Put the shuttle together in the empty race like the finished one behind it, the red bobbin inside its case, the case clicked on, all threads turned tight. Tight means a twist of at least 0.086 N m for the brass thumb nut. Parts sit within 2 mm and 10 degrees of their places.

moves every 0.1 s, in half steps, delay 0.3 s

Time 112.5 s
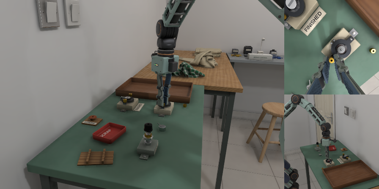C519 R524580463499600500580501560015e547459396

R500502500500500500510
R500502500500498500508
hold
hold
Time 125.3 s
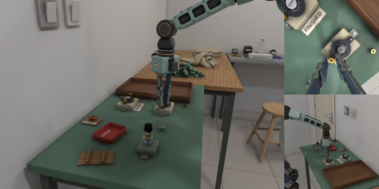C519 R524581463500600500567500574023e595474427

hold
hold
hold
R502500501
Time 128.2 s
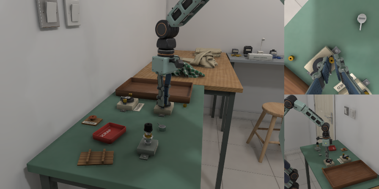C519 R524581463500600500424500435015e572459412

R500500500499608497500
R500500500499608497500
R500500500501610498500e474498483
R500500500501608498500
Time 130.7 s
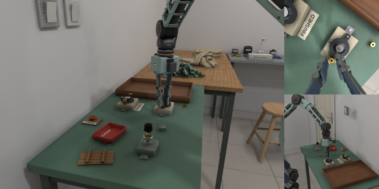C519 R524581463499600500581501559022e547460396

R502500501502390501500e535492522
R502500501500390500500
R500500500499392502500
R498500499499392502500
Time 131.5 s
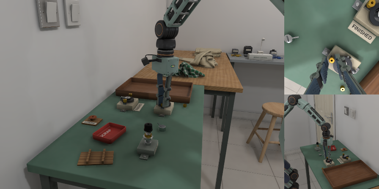C519 R524581463500600500438500578022e559457404

R500500500502392501500
R500500500502392501500
R498500499500392500500
R500500500500392500500
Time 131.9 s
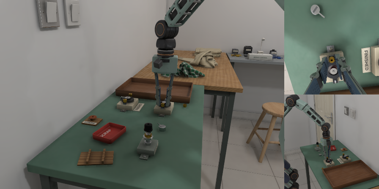C519 R524581463500600500400500505022e566458408

R500500500499392502500
R500500500499392502500e536512524
R499500502502392501500
R500502500502392501500
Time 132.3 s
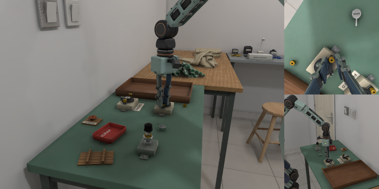C519 R524581463501600500429501430022e572459411

R501500498500392500500
R502500501500392500500
R499500502501392503500
R500500500501392503500e535522522
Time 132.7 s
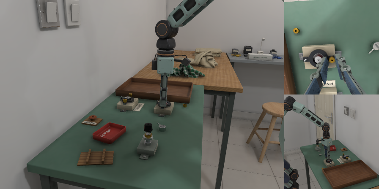C519 R524581463500600501504501400022e579461416

R501500498500392500500
R500500500500392500500
R498500499501390503500
R500502500501392503500
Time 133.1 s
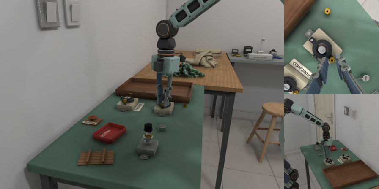C519 R524581463500600500577500436022e585465420

R500500500502392501500
R500500500502392501500e525528521
R500500500502392501500
R502502501500418500500
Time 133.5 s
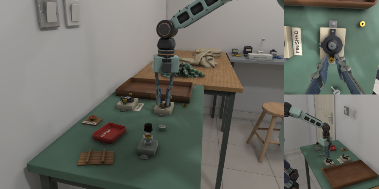C519 R524581463500600500599500514022e591470424

R500500500500460500500
hold
hold
R500502500500500500487
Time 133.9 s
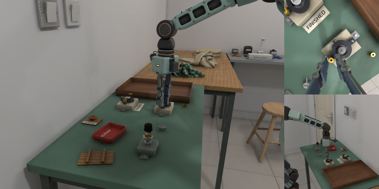C519 R524581463500600500563500578022e596476428

hold
hold
hold
hold
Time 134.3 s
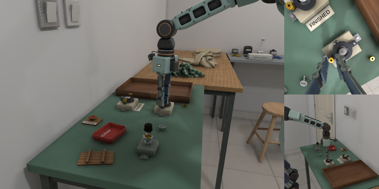C519 R524581463500600500559500581021e596476428

R500500500500502500494
hold
hold
hold
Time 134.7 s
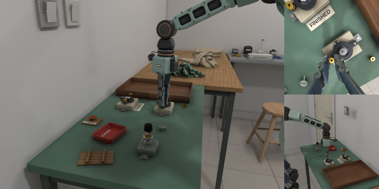C519 R524581463500600500559500581015e596476428

hold
R500500500500546500500
R500500500498592499500
R500500500498608499500e481478486
R500500500498610499500
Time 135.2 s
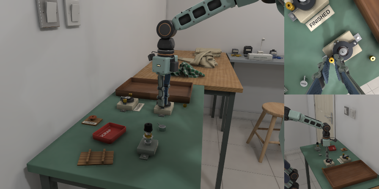C519 R524581463500600500563500578015e596476428

R500500500499608497500
R500500500499608497500
R502500501499610497500e474478483
R502500501499610497500
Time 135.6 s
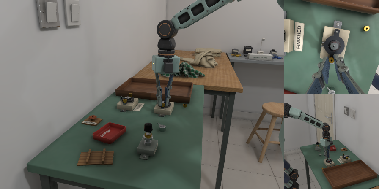C519 R524581463499600500600501507015e592471425

R502500501499608497500
R502500501499608497500
R502500501499610497500
R502500501499610497500e473486481
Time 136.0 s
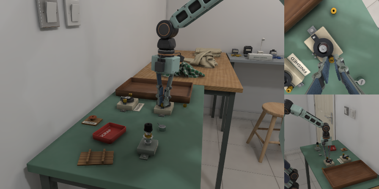C519 R524581463499600500572500431015e586466421

R502500501499608497500
R502500501499610497500
R502500501499608497500
R502500501499608497500
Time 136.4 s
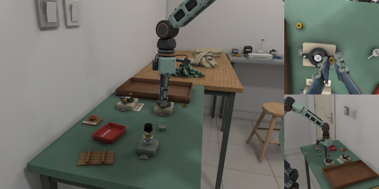C519 R524581463499600500497500400015e580462416

R502500501499610497500e474492483
R502500501499610497500
R502500501501608498500
R502500501501610498500
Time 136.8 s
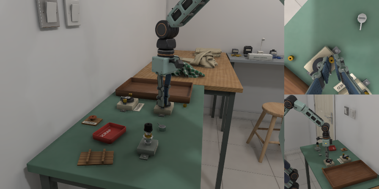C519 R524581463500600500424500435015e572459412

R502500501499608497500
R502500501498608499500
R503500499501608498500e474498481
R501500498501610498500
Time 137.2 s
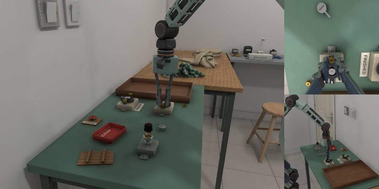C519 R524581463500600500401500513015e566458408

R501500498499610497500
R501500498498610499500
R499500497500608500500
R498500499500610500500
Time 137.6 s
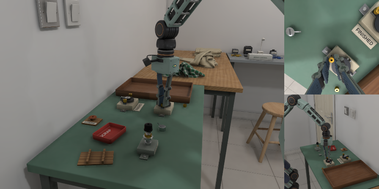C519 R524581463500600500443500582016e560457404

R500500500498608499500
R500500500498610499500e473506485
R500500500501610498500
R500500500501600498500
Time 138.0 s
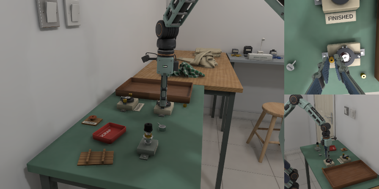C519 R524581463499600500522500598015e553458400

R499500502500564500500
R499500502500522500500
hold
hold
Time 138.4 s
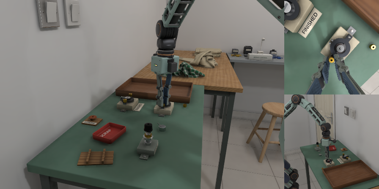C519 R524581463500600500583500556015e547459396

R500500500500500500510
R500500500500500500507
hold
hold
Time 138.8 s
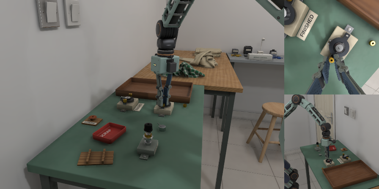C519 R524581463500600500585501552015e546460395

R500498500500500500520
R500486500
R500472500
R500466500
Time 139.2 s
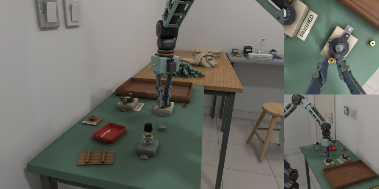C519 R524581463499600500585501552022e546460395

R500468500
R502482501
R500494500
R500500500
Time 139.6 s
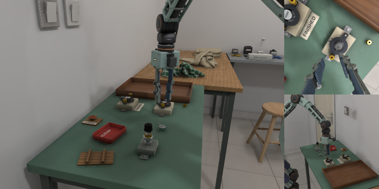C519 R524575463499600500585501552042e547457394

hold
R502500501500498500500
R505500504500484500500
R508502507500466500500
R515502511500446500500
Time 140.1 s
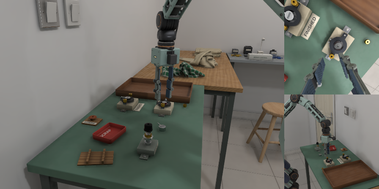C519 R524573463499600500585501552042e548457393

R519502512500430500500
R520502515502424501500
R522504517502422501500
R522506516500422500500
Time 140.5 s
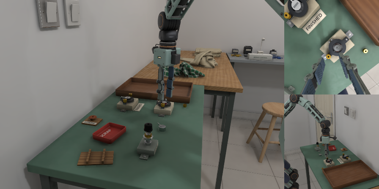C519 R527574465500600500565500576042e550456395

R522506516500422500500
R522506516500422500500
R520504515500422500500
R520506515500422500500
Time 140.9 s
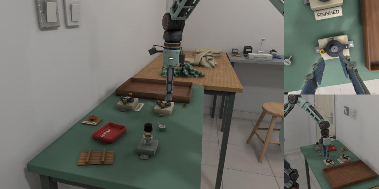C519 R531575468500600500511500599042e556456399

R520508515499422502500
R522510516499422502500
R522508516502424501500
R520508515502422501500
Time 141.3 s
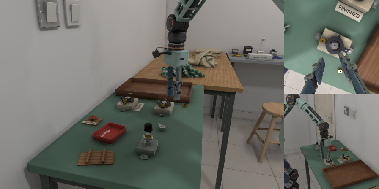C519 R536576471501600500452501588042e562456404

R520508515500422500500
R522510516500422500500e536508524
R520512515502422501500
R520512515501424503500
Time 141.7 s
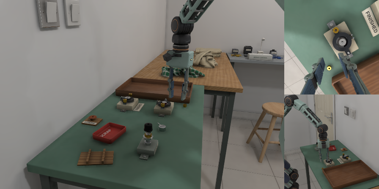C519 R541578475500600500411500546042e568457408

R520512515500422500500
R522512516500422500500
R521512513500426500500
R517510512500440500500
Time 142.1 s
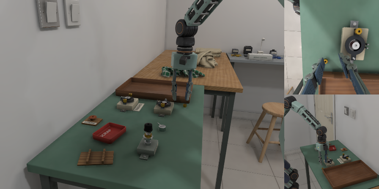C519 R546580478500600500401500488042e576459413

R510506509502460501500
R505504504502480501500
R502502501500494500500
hold
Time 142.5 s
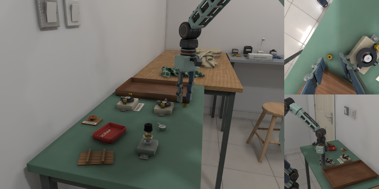C519 R550583481500600500419500442042e582462417

hold
R503514499500500500485
R506526500
R506530502
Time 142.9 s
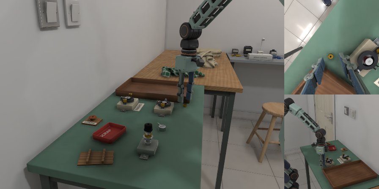C519 R550583481500600500422500437042e583462418

R502524501
R500514500
hold
hold
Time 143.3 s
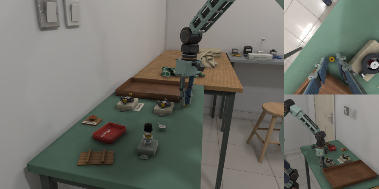C519 R551588481500600500422500437027e582464419

R500500500500500500482
hold
hold
hold
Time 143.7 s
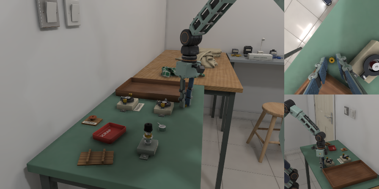C519 R551589481500600500422500437027e582465420

hold
R500500500500500500493
hold
hold
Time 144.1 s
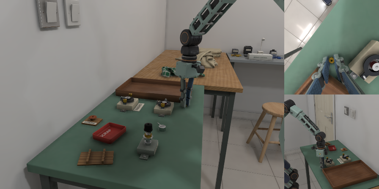C519 R551590481500600500422500437015e582465420

R498484499500494500500
R496470501500484500500
R490466499500462500500
R483470501500440500500
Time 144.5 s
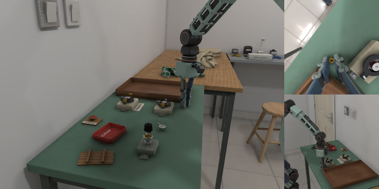C519 R551589481500600500423500437015e582465420

R479472500500430500500
R479474500500426500500e522502505
R479480500499424502500e521506507
R481484500499426502500e515508507
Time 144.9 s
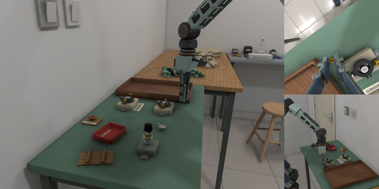C519 R548582481500600500448500414015e584463419

R479488500502428501500
R479494500502428501500
R479498500500426500500
R479500500500426500500
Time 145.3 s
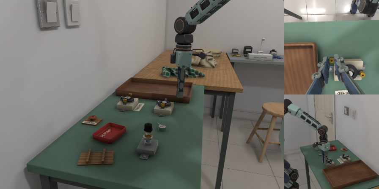C519 R544578481500600500503500400015e588464420

R479498500501426503500
R479500500501426503500
R481500500502426501500
R481500500502426501500
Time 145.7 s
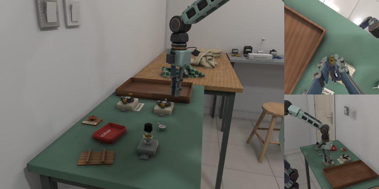C519 R539577481500600500556500417015e589467422

R479500500500426500500
R479502500500426500500e508524515
R479504500502428501500
R481504500501430503500
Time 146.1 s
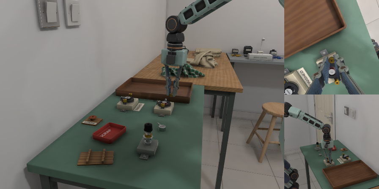C519 R535577481500600500592500460015e590470424

R484506499499444502500
R490506499500462500500
R496502501502482501500
hold
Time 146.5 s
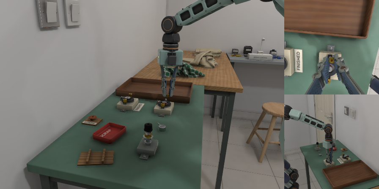C519 R530578481500600500599500513015e591475427

R500500500500500500500
R500500500
hold
hold
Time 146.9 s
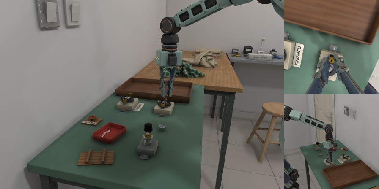C519 R530579481500600500597500525015e591476428

hold
R498504499
R498506499
R500510500
R500510500
R500510500
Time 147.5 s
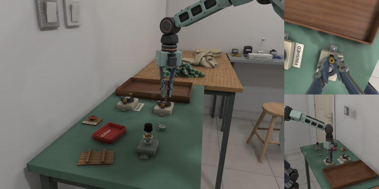C519 R529579481500600500597500525015e591476428

hold
hold
R500504500498544499500
R500504500498590499500
